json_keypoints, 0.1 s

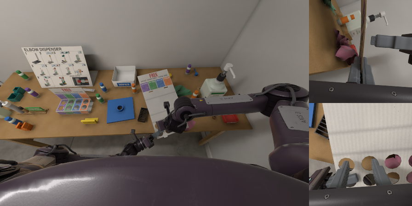R 376 -52 115, 40 15 -90, 34 -94 -1, 42. L 343 -40 66, 53 -85 10, -40 -14 91, 2. Base. Head 0 57. Camera 124 1 721, 54 0 -84, 0 -100 0
{"right": {"points": [328.0, -70.5, 223.9, 365.1, -23.0, 115.6, 386.3, -81.8, 115.1]}, "left": {"points": [280.1, 61.3, 54.2, 338.9, -41.6, 75.6, 347.5, -38.5, 55.9]}, "base": [0.0, 0.0, 0.000], "head": [0.001, 1.001]}

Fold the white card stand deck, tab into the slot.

{"right": {"points": [360.6, -86.7, 256.8, 390.3, -33.3, 148.9, 414.3, -90.8, 145.1]}, "left": {"points": [280.1, 62.1, 53.9, 339.1, -40.8, 74.6, 347.2, -37.9, 56.3]}}
